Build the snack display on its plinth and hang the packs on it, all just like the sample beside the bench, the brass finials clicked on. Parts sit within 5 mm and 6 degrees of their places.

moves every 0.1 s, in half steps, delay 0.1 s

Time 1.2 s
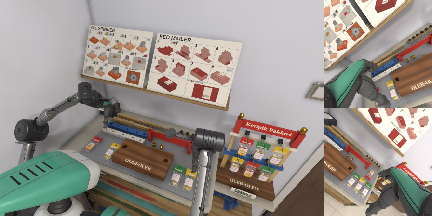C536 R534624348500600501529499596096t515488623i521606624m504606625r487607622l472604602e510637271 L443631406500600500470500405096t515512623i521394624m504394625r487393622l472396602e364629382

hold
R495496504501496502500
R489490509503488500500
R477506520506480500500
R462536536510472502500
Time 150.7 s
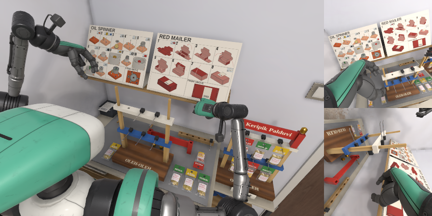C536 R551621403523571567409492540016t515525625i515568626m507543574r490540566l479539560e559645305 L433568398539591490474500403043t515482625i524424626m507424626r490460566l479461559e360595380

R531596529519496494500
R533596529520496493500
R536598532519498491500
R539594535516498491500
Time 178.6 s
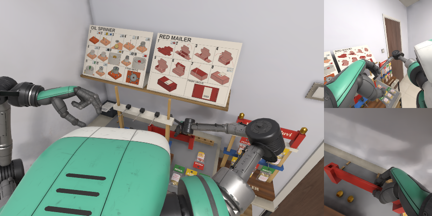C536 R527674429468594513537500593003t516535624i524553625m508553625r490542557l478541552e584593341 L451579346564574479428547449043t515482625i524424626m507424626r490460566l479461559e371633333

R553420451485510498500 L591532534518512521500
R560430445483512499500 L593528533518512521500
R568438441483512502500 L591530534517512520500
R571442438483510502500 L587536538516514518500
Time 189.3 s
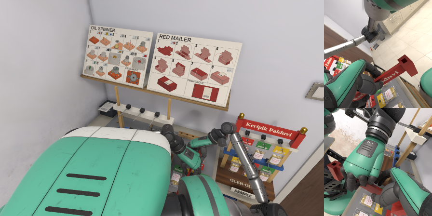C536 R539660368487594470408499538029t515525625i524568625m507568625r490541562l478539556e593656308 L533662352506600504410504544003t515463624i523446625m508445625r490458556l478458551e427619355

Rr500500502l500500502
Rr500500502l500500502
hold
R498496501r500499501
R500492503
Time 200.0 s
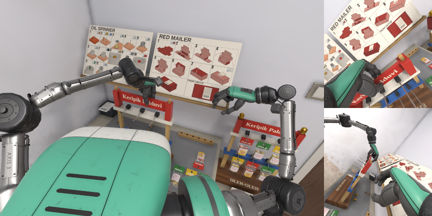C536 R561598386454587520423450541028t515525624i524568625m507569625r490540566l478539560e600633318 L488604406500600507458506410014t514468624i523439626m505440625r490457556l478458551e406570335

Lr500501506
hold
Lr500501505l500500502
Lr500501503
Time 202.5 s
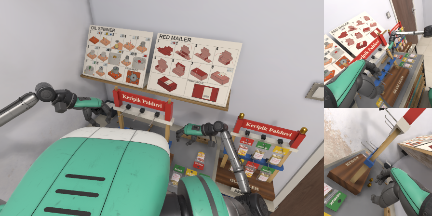C536 R532671408472595516410469531036t515521625i524572625m507573625r490540566l478539560e584663320 L442613377524597500420520443026t515473624i523433626m507433626r490460566l479461559e356600308

R446570563501490483500 L500502500
R438562565500488482500
R426548565497486481500
R415532561496484480500
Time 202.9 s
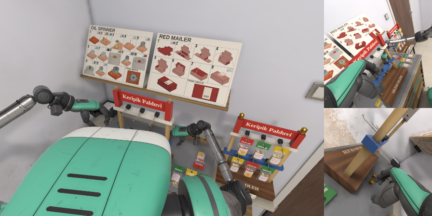C536 R521687421483598513405480524036t515521625i524572625m507573625r490540566l478539560e573664334 L441614377525597500419520444026t515473624i523433626m507433626r490460566l479461559e355601307

R405512549493480480500
R397496534490478482500
R411494517489482488500
R436502503492486491500
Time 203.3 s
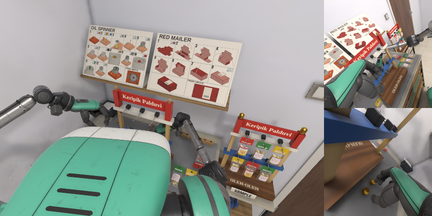C536 R501691432495600505401495510036t515521625i524572625m507573625r490540566l478539560e554658353 L441614377525597500420520444026t515473624i523433626m507433626r490460566l479461559e355601307

R466506498496492495500
R489502499
R499498498500500500500
R500498500
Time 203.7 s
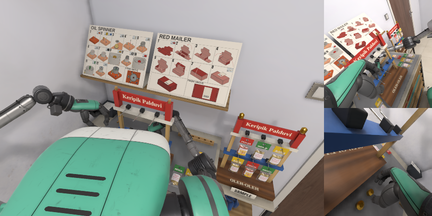C536 R492692432499600501400499503036t515521625i524572625m507573625r490540566l478539560e546655357 L441614377525597500420520444026t515473624i523433626m507433626r490460566l479461559e355601307

hold
hold
R500508500
R501522502498500501500
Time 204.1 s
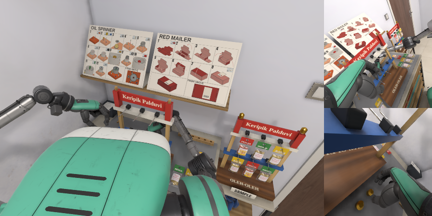C536 R492692432500600501400500503036t515521625i524572625m507573625r490540566l478539560e546655357 L441614377525597500420520444026t515473624i523433626m507433626r490460566l479461559e355601307

R500534503
R500538503
R498536501
R500528500
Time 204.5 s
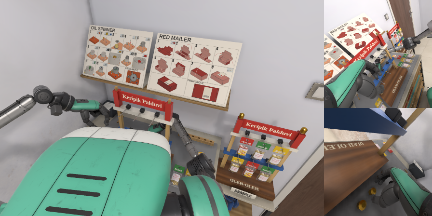C536 R492699432499600500400499503036t515521625i524572625m507573625r490540566l478539560e545656357 L441614377525597500420520444026t515473624i523433626m507433626r490460566l479461559e355601307

R500518500
hold
hold
Rt500502500i500499500
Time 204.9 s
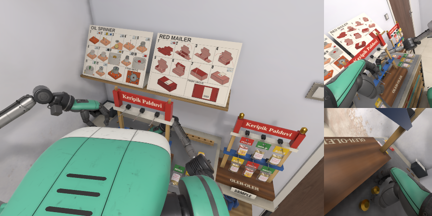C536 R492703433499600500400499503036t515521625i524572625m507573625r490540566l478539560e544657357 L441614377525597500420520444026t515473624i523433626m507433626r490460566l479461559e355601307

Rt500506500i500495500m500495500
Rt500506500
Rt500505500i500495500m500495500
Rt500505500i500495500m500495500
Rt500505500i500495500m500495500
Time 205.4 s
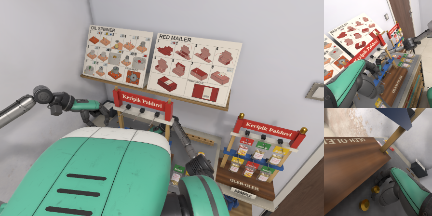C536 R492703433499600500400499503026t515527625i524567625m507568625r490540566l478539560e544657357 L441614377525597500420520444026t515473624i523433626m507433626r490460566l479461559e355601307

Ri500495500m500495500
Rt499500500i500494500m500495500
Ri500496500m500500499
Rt500506498i499499499m500498499
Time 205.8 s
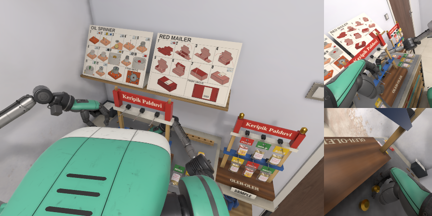C536 R492703433499600500400499503018t515529625i524562626m507563626r490540566l478539560e544657357 L441614377525597500420520444026t515473624i523433626m507433626r490460566l479461559e355601307

Rt502513497i499499499m500497499r500501498l501500498
Rt502511497r500500497
Ri500496499m499496499r500500497l501501497
R502500499t501508498m499495498r500500497
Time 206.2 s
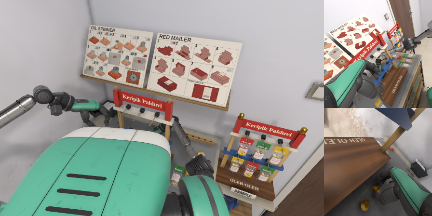C536 R492703433499600500400499503017t515531624i524562626m507564626r490541564l479539558e544657357 L441614377525597500420520444026t515473624i523433626m507433626r490460566l479461559e355601307

Rr500500497l501500498
R503500500t500507498r500500497l500500498
hold
Rr500501497l500500498
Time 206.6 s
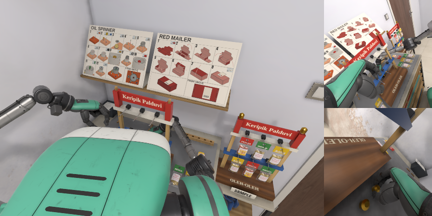C536 R492703432499600500400499503016t516531624i524562626m506563625r490540561l479540555e544657357 L441614377525597500420520444026t515473624i523433626m507433626r490460566l479461559e355601307

hold
Rr500501498l500501498
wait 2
Rr500501499l500501499
R502498499
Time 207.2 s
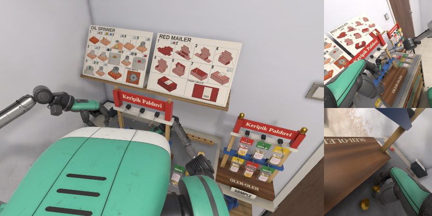C536 R492703433499600500400499503016t515531624i524561626m506563625r490541558l478541552e544657357 L441614377525597500420520444026t515473624i523433626m507433626r490460566l479461559e355601307

hold
R503498500
hold
hold
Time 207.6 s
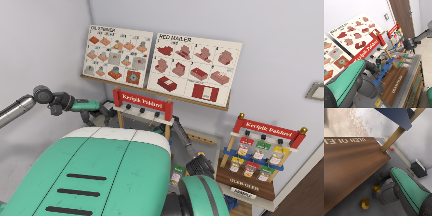C536 R492703432499600500400499503016t515531624i524561626m506563625r490542557l478542552e544657357 L441614377525597500420520444026t515473624i523433626m507433626r490460566l479461559e355601307

R499496498
R502478499
R507456496500502500500
R531440484502504506500
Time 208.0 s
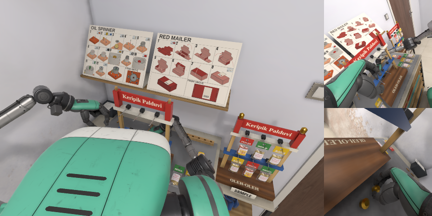C536 R493701432499600500400499503016t515531624i524561626m506563625r490542557l478542552e545657357 L441614377525597500420520444026t515473624i523433626m507433626r490460566l479461559e355601307

R559436467505504509500
R578444453508504512500
R587454445509504516500t501510498i498495498r499501499l500500499
R589460441509504516500t501511497m500494498
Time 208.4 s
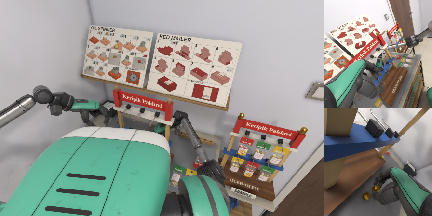C536 R503688427493600505400493506016t515531624i524561626m506563625r490542557l478542552e558660350 L441614377525597500420520444026t515473624i523433626m507433626r490460566l479461559e355601307

R588462439508504515500
R585464436506504513500
R584464435506504513500
R581460432506504513500
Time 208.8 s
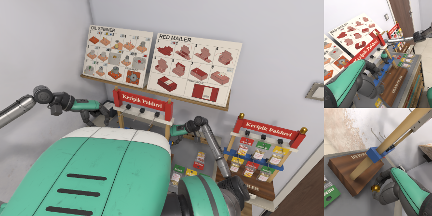C536 R522680414483598512402481509016t515531624i523561625m506563625r490543556l478542551e576662333 L441614377525597500420520444026t515473624i523433626m507433626r490460566l479461559e355601307

R578456429503506513500
R573452428502506511500
R566448429502506511500
R557440429501508510500
